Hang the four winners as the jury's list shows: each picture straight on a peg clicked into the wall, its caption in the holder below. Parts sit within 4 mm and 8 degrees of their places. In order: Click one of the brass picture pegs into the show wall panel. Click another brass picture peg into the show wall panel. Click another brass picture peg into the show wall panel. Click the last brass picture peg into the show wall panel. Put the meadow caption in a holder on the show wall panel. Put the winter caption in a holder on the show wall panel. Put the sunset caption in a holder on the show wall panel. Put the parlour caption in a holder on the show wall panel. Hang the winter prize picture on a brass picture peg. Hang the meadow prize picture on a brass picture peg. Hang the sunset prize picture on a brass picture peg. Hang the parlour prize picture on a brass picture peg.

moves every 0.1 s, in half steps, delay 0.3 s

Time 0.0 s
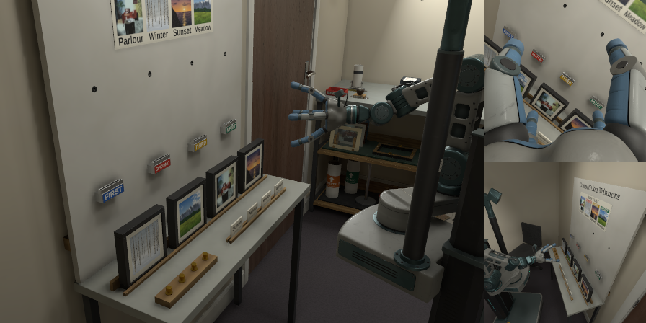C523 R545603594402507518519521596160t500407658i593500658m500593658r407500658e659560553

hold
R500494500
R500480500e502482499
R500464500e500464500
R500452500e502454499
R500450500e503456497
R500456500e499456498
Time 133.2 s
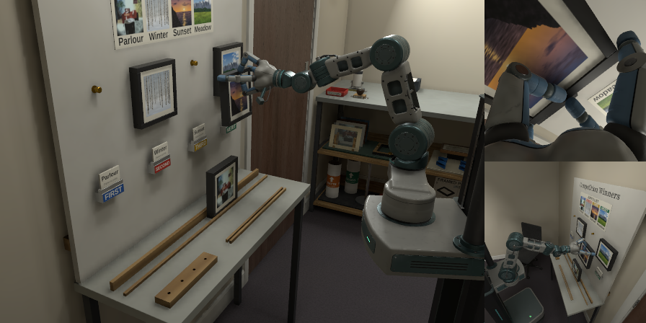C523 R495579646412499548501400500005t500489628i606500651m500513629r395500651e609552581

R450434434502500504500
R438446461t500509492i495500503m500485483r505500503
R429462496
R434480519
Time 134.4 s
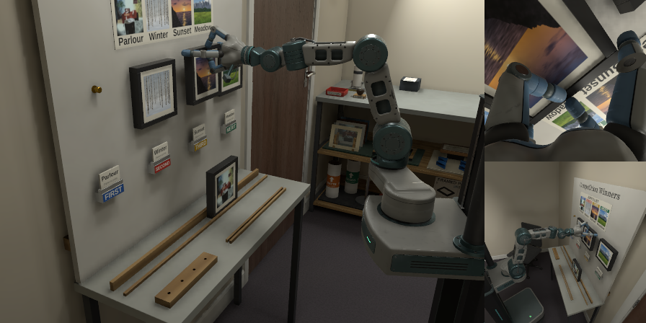C523 R469557631412496548504400498005t500489628i606500651m500513629r394500651e593551576

R475502513502502504500
R475500513
R483500512
R488500507
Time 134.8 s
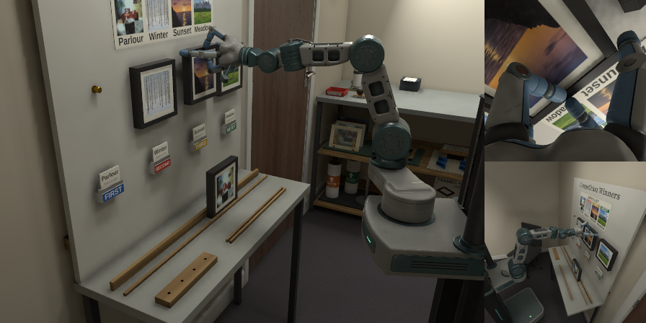C523 R467558633413494549505400497005t500489628i606500651m500513629r394500651e591552577

R493502503
R496506500i494500503m500485482r506500503
R498512501
R500516500
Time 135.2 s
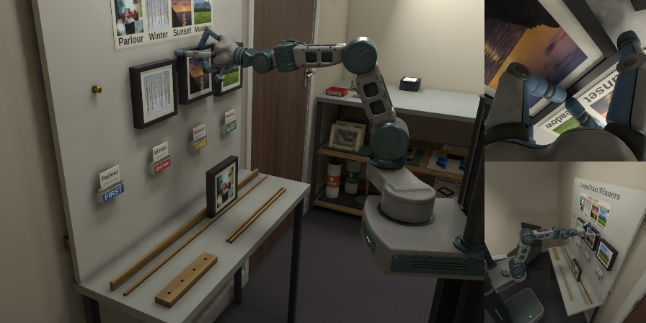C523 R463558635413494549506400497005t500489628i606500651m500513629r394500651e587553578

R500518500
R500516500
R500514500
R500510500
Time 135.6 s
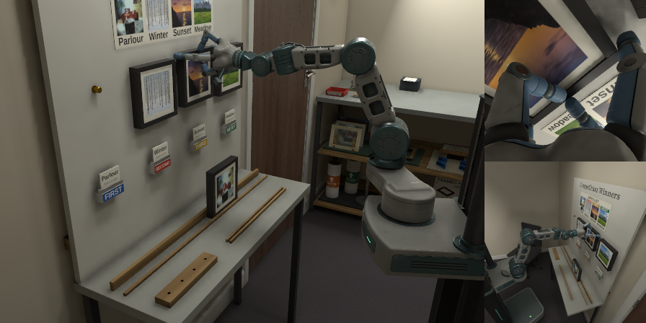C523 R463561635413494549506400497005t500489628i606500651m500513629r395500651e586553578

hold
hold
R502502499t500506494i497500502m500488486r503500502
R504500498t500502498i499500501m500495496r501500501
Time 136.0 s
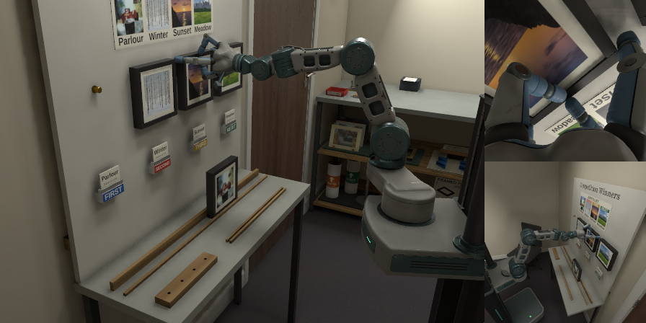C523 R463563635413493549506400497005t500489628i606500651m500513629r395500651e585554578

Rt500499500i499500500m500501500r501500500
Rt500497500i499500500m500504500r501500500
R502500499t500494500m500506500
R504500498t500484499i508500495m500516499r491500495
R508500494t500484500i510500494r490500494
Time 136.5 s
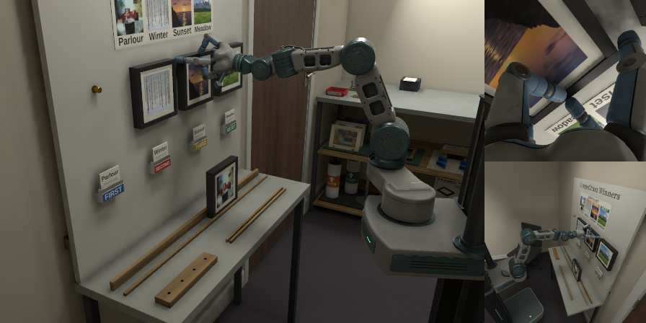C523 R463563635413494549506400497005t500489628i607500651m500513629r394500651e586554578

R518500490t500489500i514500491r487500491
R539500479t500496500i511500492m500504499r490500493
R559508466499500498500i508500494r492500494
R567536463498500494500r495500496
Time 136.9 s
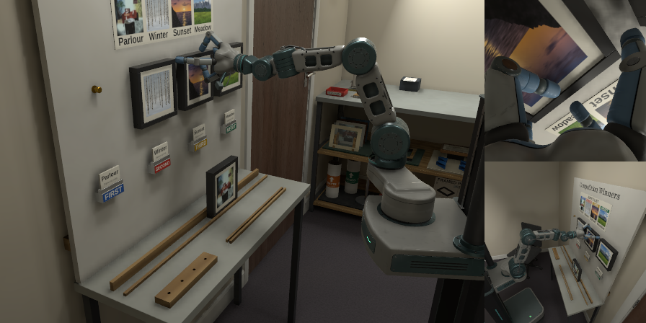C523 R464563634413494549506400497032t500474628i611500647m500526629r388500648e587553578

R560568468495500489500i502500498
R545594474492500486500e532502493
R536604478491500484500i501500499r499500499
R533606481490498482500
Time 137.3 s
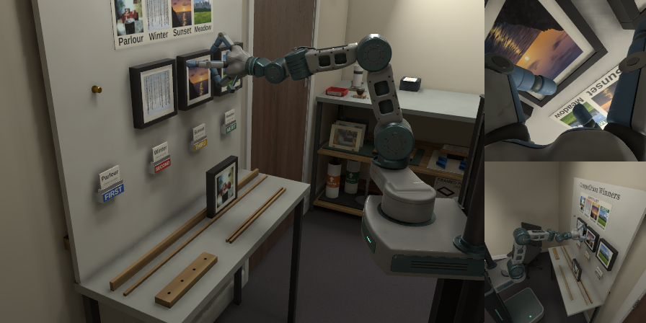C523 R475566628413495549504400498040t500471628i623500639m500530628r377500640e597550575

R530606483490498482500
R530608483492500486500
R530608483493500490500
R524610485
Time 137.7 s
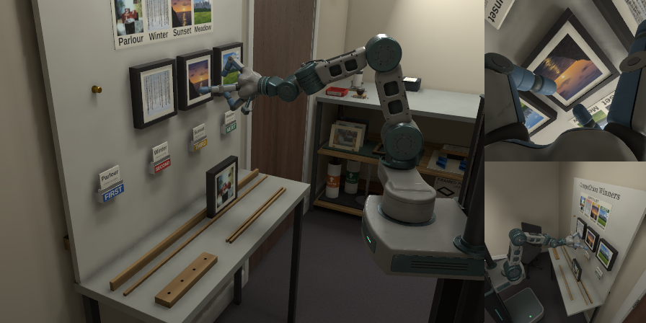C523 R483587624413507548493400503040t500471628i624500639m500530628r376500639e601550574

R521612489500500500500
R519612490503500503500
R516612491505500507500
R514612492507500510500
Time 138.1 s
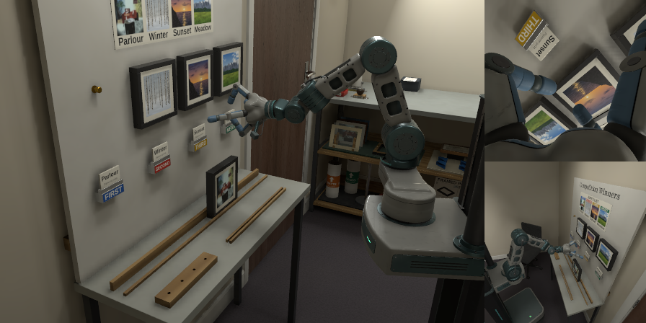C523 R490610620413516547486401508040t500471628i624500638m500530628r376500638e596553574

R514612492507500512500e448638474
R511612491505500513500
R507608497505502511500
R493590503
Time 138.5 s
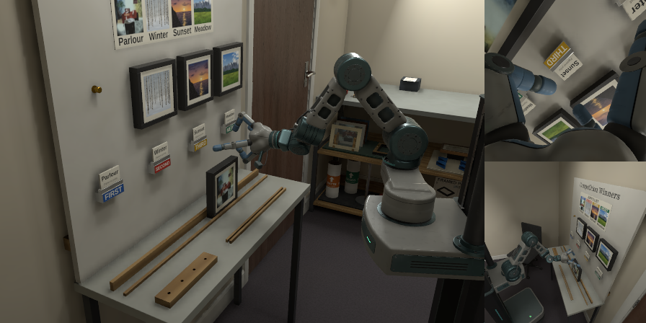C523 R493634618413511547490401505040t500471628i624500638m500530628r376500638e579567572

R484566509
R488534507501500502500
hold
hold
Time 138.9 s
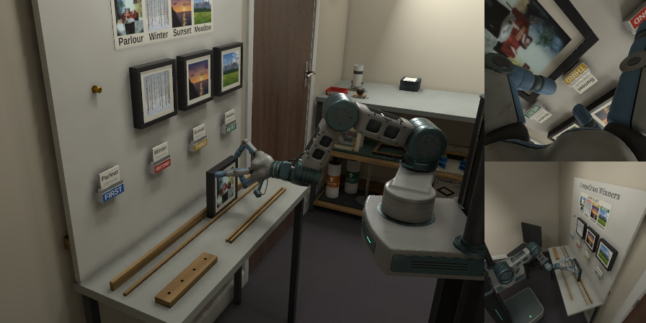C523 R494655618412503548497400502040t500471628i624500638m500530628r376500638e573595569

hold
hold
hold
R485500511t500505500m500495500
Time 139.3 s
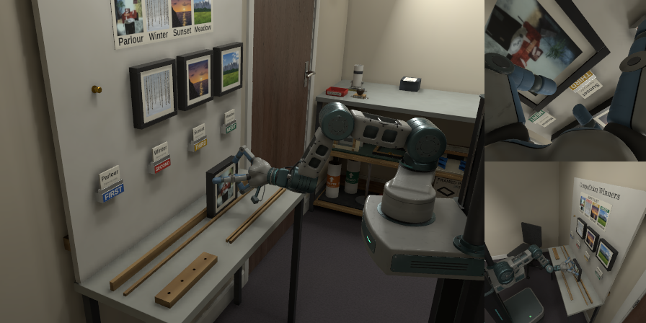C523 R492659618412502548498400501040t500471628i624500638m500530628r376500638e572600569

R469502520
R463502520t500505500m500495500
R470500515t500505500m500495500
R481498510t500505500m500495500
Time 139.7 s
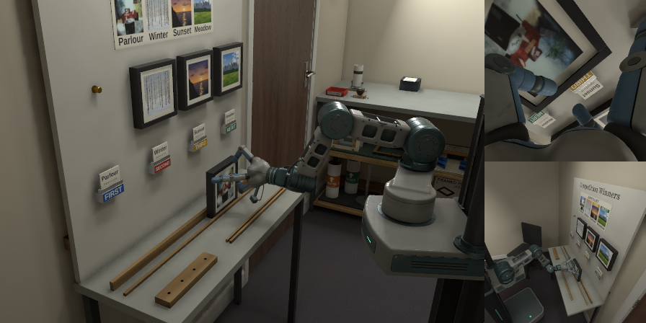C523 R490659620412502548498400501035t500473628i624500638m500528628r376500638e571600570

R488500507t500505500m500495500
R495500504t500505500m500495500
Rt500505500m500495500
Rt500505500m500495500
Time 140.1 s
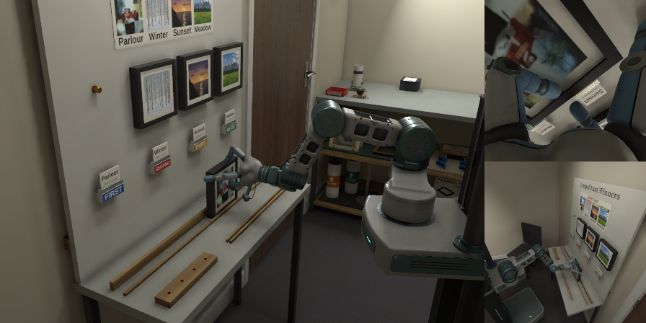C523 R485660623412502548498400501023t500479628i624500638m500522628r376500638e566600574

Rt500505500m500495500
Rt500505500m500495500
Rt500505500m500495500
Rt500500499m500495500
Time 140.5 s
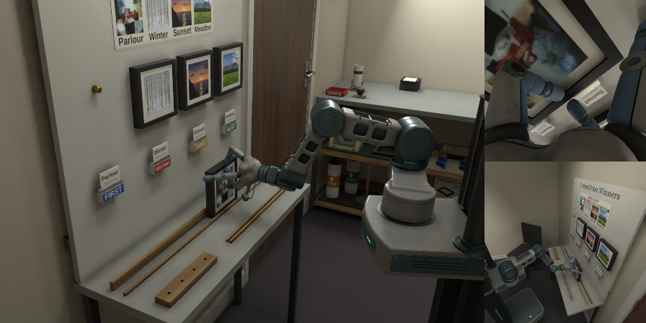C523 R484660623412502548498400501011t500486628i624500638m500516628r376500638e566599574

Rt500502497m500497496
Rt500505494i497500503m500492491r503500503
Rt500509491i494500505m500488486r506500506
Ri493500506m500486486r507500506
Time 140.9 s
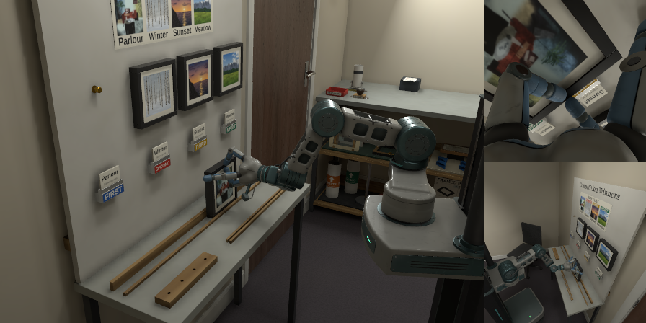C523 R484659623412502548498400501005t500488628i624500638m500513629r376500638e566599574

Rt500509492i493500505r508500506
Ri493500505r507500506
Ri493500505r507500505
Ri493500505m500486485r507500505
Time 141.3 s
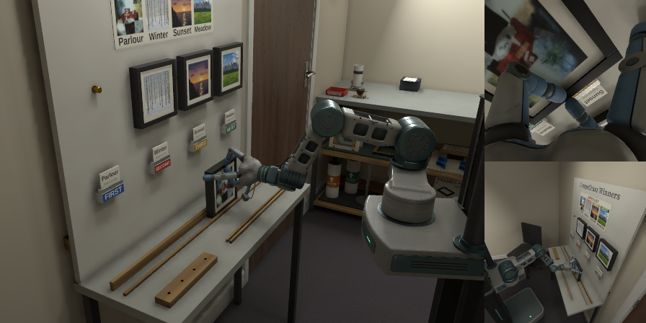C523 R484660623412502548498400501005t500489627i618500643m500513628r382500644e566599574

Ri493500505
Ri493500504r505500503
R499502503i493500504r503500502
hold
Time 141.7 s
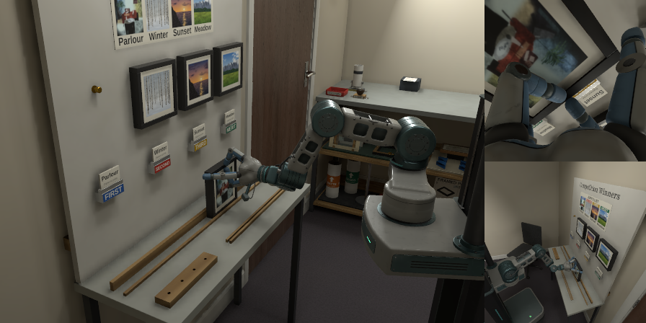C523 R484660623412502548498400501005t500489627i610500649m500513628r390500650e566599574

Ri492500504r504500502
hold
hold
R500484500r506500504
R500464500i493500504r507500504
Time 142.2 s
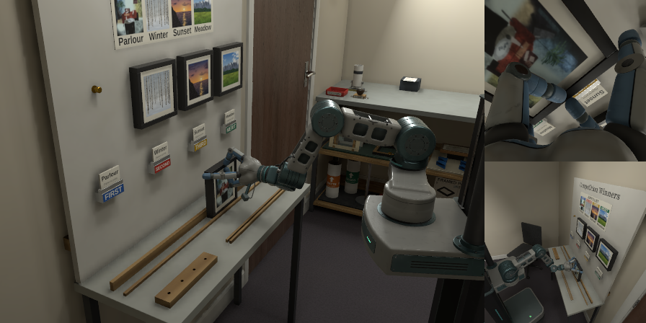C523 R484660623412502548498400501005t500489628i607500651m500513628r391500650e566599574

R500444500
R502436499r505500503
R500418500m500486484r506500503
R499402498
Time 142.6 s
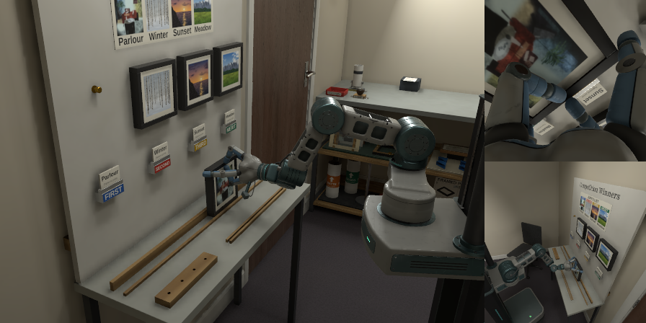C523 R484657624412503548498400501005t500489628i606500651m500513628r392500651e566596574

R499394498
R500392500r508500504
R500390500
R501388497
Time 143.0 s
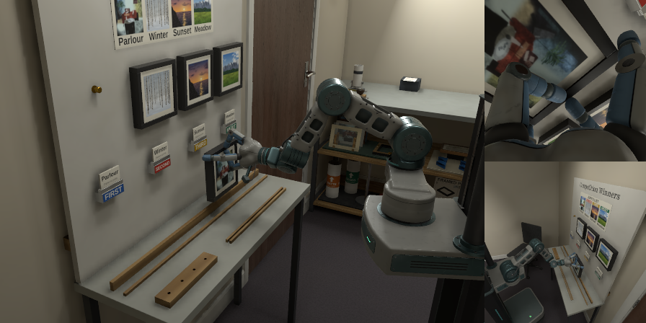C523 R484638623412502548498400501005t500489628i606500651m500513628r393500651e572575575

R495390487
R486396473
R470416450
R459434428501500502500
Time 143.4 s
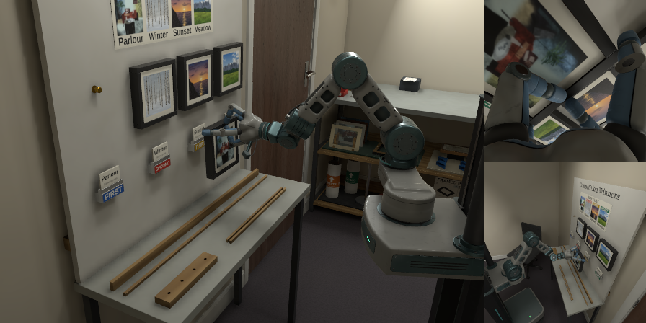C523 R484618623413503548498400501005t500489628i606500651m500513628r394500651e581561575

R449448415
R447454412501500502500
R447458412502500504500
R450460413
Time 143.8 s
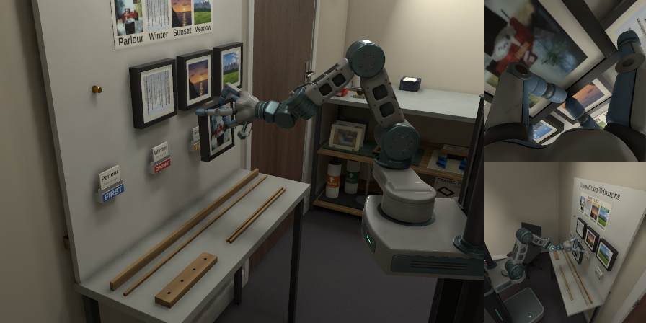C523 R479600614412502548498400501005t500489628i606500651m500513628r394500651e588554570

R449460411t500508493m500485483
R449458411501500502500
R447460412e464516461
R447460412501500502500e461514460
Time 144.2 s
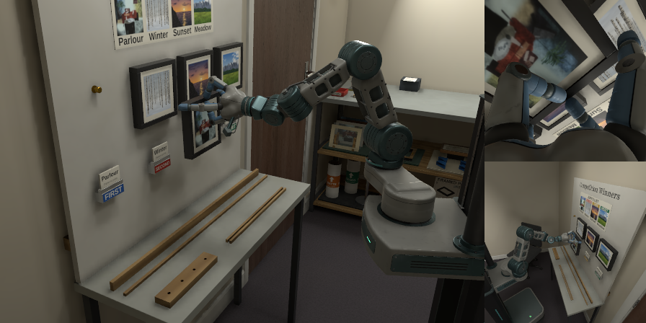C523 R468591595412501548499400500005t500489628i606500651m500513628r394500651e582554562

R450460413502500504500e455512456
R449458411e452510453
R449460411e451514451
R450458413501500502500
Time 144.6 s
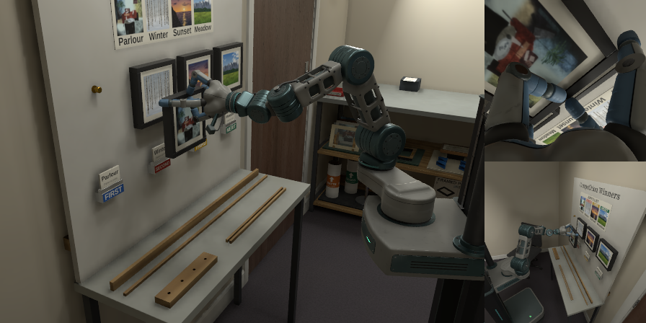C523 R457582577412500548500400500005t500489628i606500651m500513628r394500651e574556554

R450460413
R449460411502498504500
R449460411
R448458414
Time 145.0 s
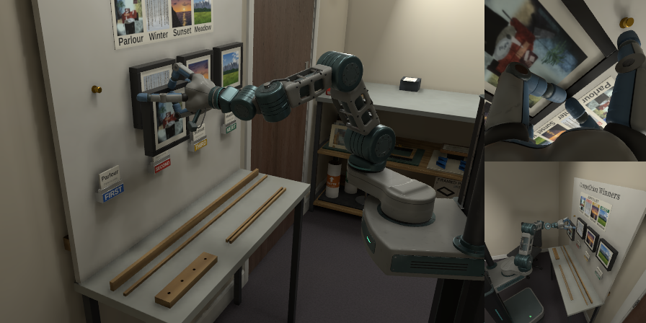C523 R446574558413499548501400499005t500489628i606500651m500513628r394500651e563559544

R446458414501500502500
R443460422
R435468454502500504500
R428474494
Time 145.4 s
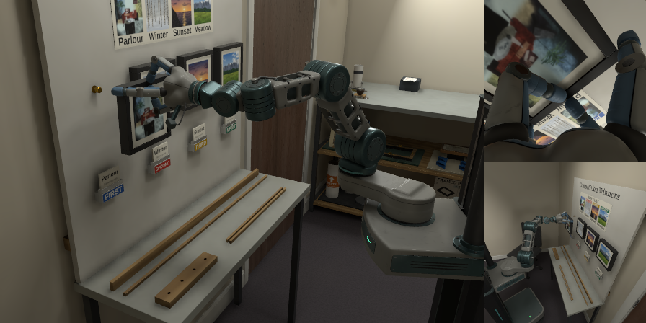C523 R435566540412497548502400499005t500489628i606500651m500513628r394500651e552562531

R435484521
R450488526
R474494515
hold
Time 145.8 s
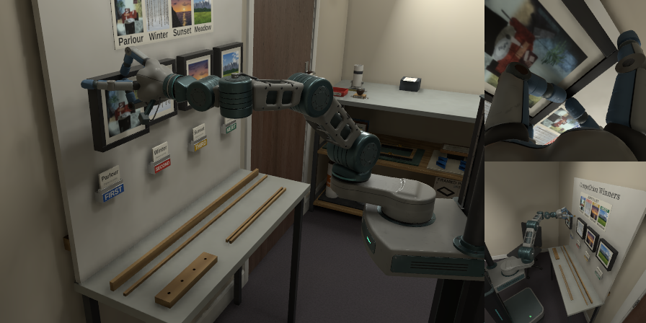C523 R422559529413496549504400498005t500489628i606500651m500513629r394500651e540568518

hold
hold
hold
R490498507498500496500
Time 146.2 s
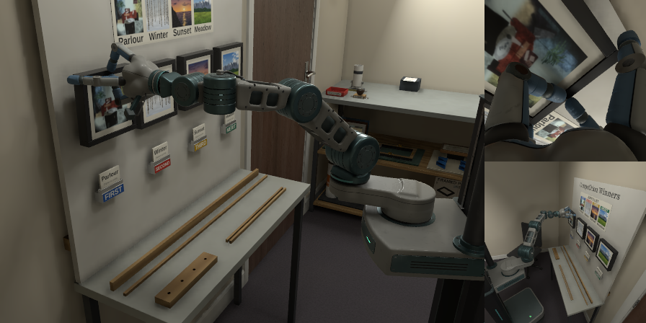C523 R415558533413496548504400498005t500489628i606500651m500513629r394500651e535571518

R481498512497500493500
R476500515t500508494m500485482
R477500512
R481500510
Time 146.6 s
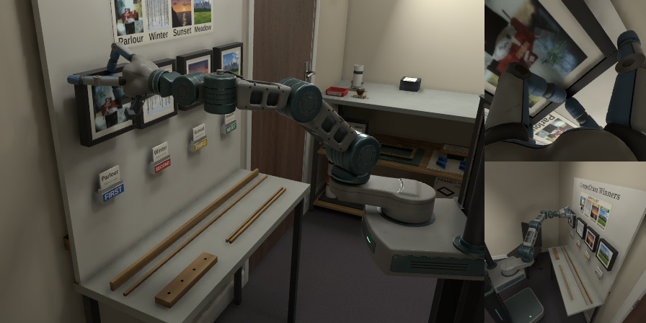C523 R414557534413497548502400499005t500489628i606500651m500513629r394500651e533571518

R486500508
R493502503
R497504503
R499512503
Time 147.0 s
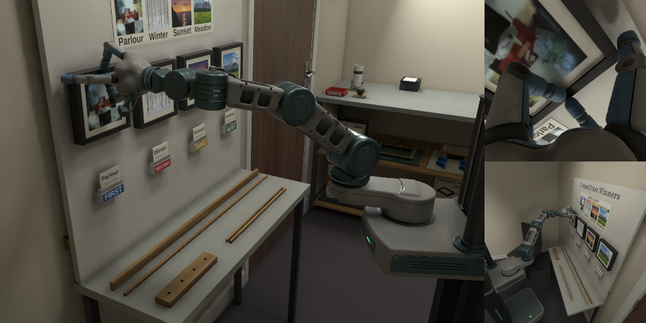C523 R409558536412499548501400499005t500489628i606500651m500513629r394500651e530573517

R499518503
R499520503
R496518502
R498514501
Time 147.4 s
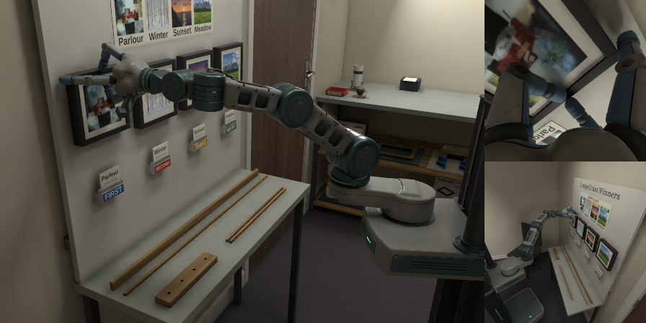C523 R409560536412499548501400499005t500489628i606500651m500513629r394500651e530574518

R498512501
Re497508503
hold
hold
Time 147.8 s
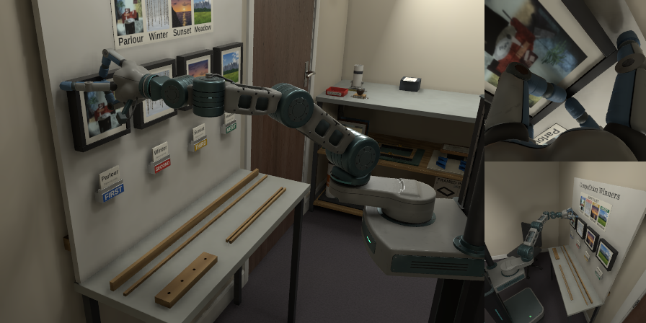C523 R408563536412499548501400499005t500489628i606500651m500513629r394500651e530574518

hold
Rt500504497i496500502m500492491r503500502
R501500502t500499500i499500500m500499500r499500500
Rt500498500i499500500m500502500r501500500
R502500499t500495500i500500501m500505500r501500500
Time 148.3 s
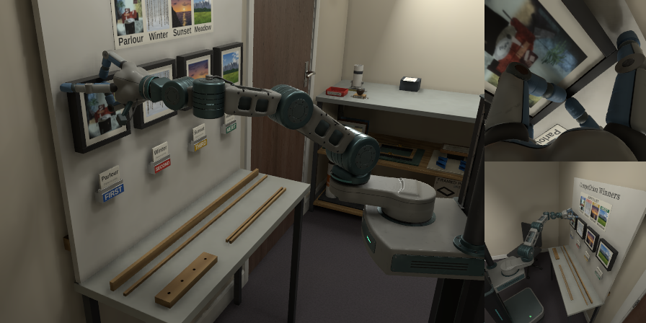C523 R409563536412499548501400499005t500489628i606500651m500513629r393500651e529575518

Rt500489500i505500497m500511500r496500497
R502500499t500481501i507500496m500521502r489500493
R507500497t500476519i514500489m500527526
R518498490t500479526i513500490m500518524r491500493
R534500479t500486522r492500493
R543508477499500498500t500488514m500505507r493500494
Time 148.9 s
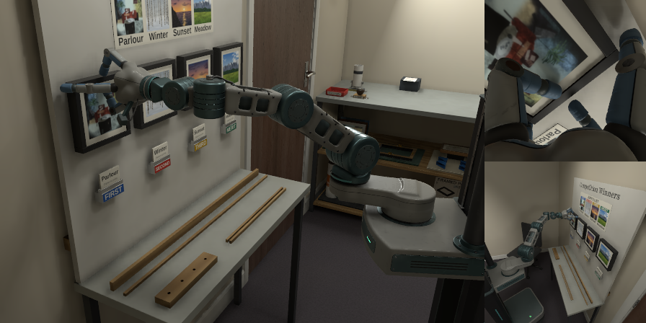C523 R409563537412499548501400499036t500473630i612500648m500528631r387500647e530575519

R560512468497500493500t500494505i502500498
R578512458493500488500t500499501r498500499
R577522456487500479500t500501499r499500499
R570530461485502474500
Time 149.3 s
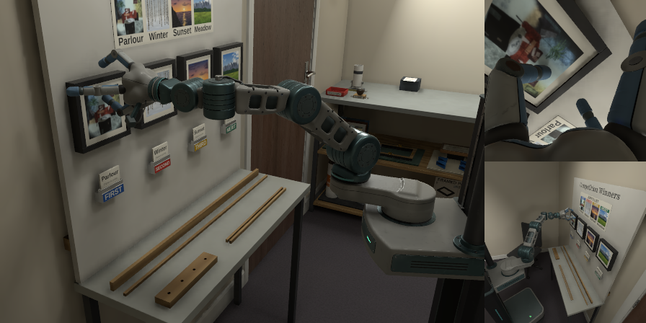C523 R417564532412500548500400500069t500455656i623500639m500543654r378500639e538570519

R567532463485502470500t500501499
R562530463486500471500
R550524470486500478500
R538518482490502482500
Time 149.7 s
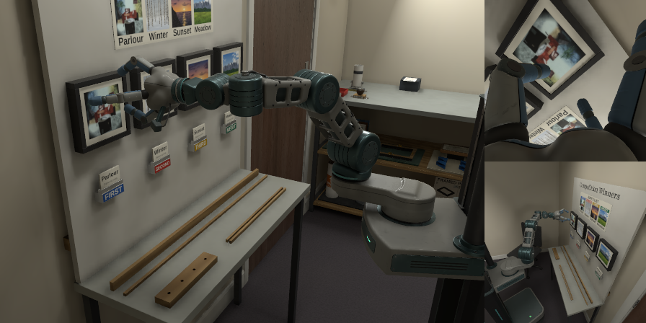C523 R431568525413514547488401507071t500455656i624500638m500545655r377500638e546565518

R521510489493502490500
R508504494498500494500
R500500500499500498500
hold
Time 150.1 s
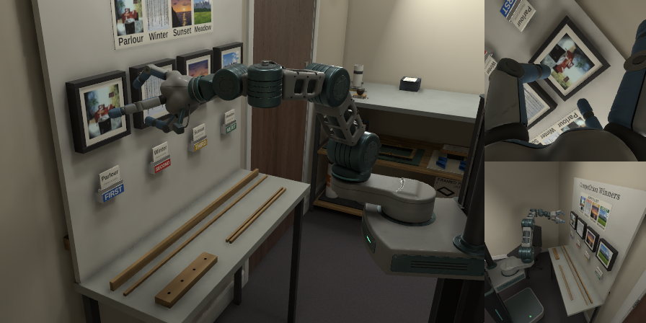C523 R442574518417532545472405515070t500456655i624500638m500545655r376500638e551561517

hold
hold
hold
hold
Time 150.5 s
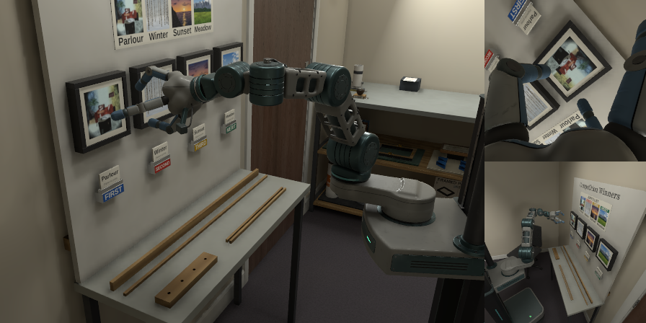C523 R443574518418534545470406516070t500456655i624500638m500545655r376500638e551561516

hold
hold
hold
hold
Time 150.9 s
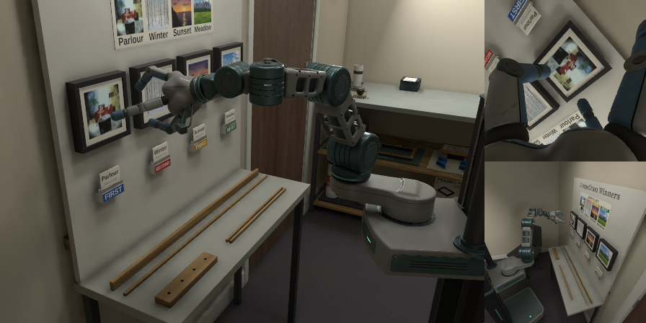C523 R443574518418534545470406516070t500456655i624500638m500545655r376500638e551561516

hold
hold
hold
hold
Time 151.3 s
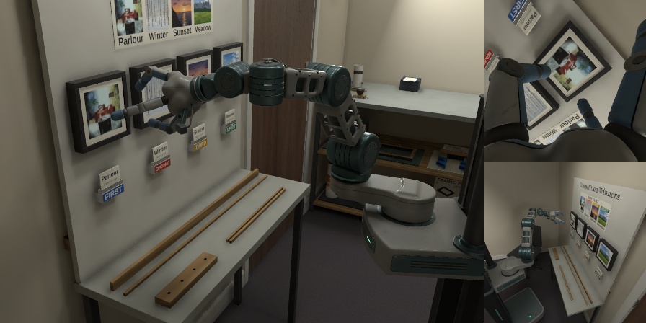C523 R443574518418534545470406516070t500456655i624500638m500545655r376500638e551561516

done
